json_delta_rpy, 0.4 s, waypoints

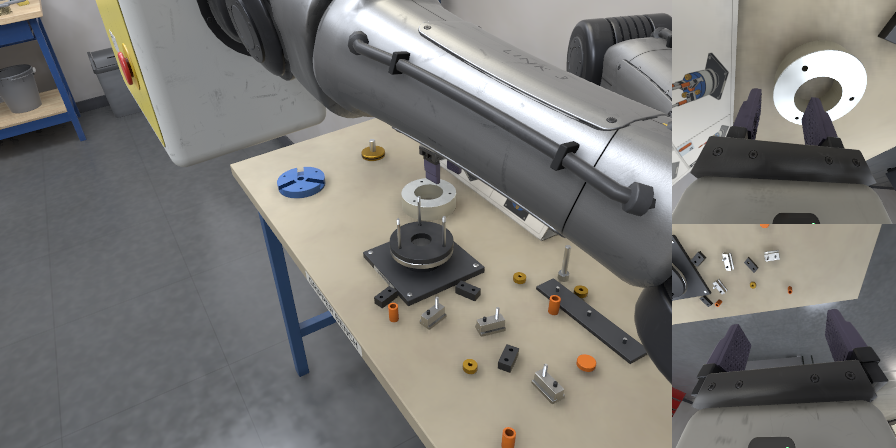R 283 -348 338, 0 0 -100, 0 -100 0, 94. L 498 194 70, -1 0 -100, -100 -9 1, 52. Base. Camera -140 -662 698, 32 75 -58, 88 -46 -11

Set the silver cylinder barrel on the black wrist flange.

{"right": {"position": {"x": 0.0, "y": -0.2, "z": 0.0}}, "left": {"position": {"x": -3.3, "y": 5.5, "z": -30.5}, "rotation": {"roll": 0.0, "pitch": -0.5, "yaw": 9.2}}, "base": {"forward": 0.0, "left": -0.1, "turn_left": 0.0}}
